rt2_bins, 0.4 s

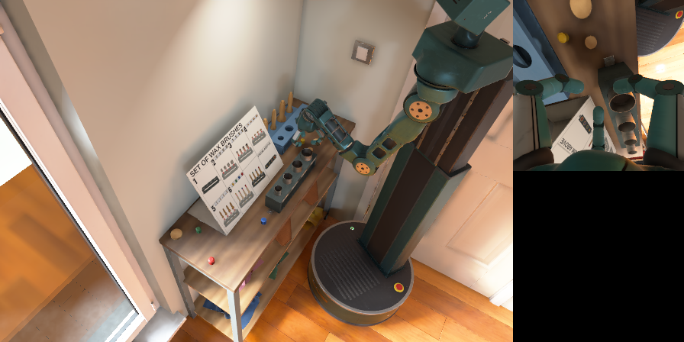R 217 -353 106, 1 2 -100, 31 95 2, 48, tips 0 -32 137, 28 16 136, -28 16 136. Base. Camera 915 521 1233, -30 -56 -77, -89 46 1

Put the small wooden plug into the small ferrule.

0 92 111 85 127 129 92 173 128 128 128 128 128 128 128 128 128 128 128 128
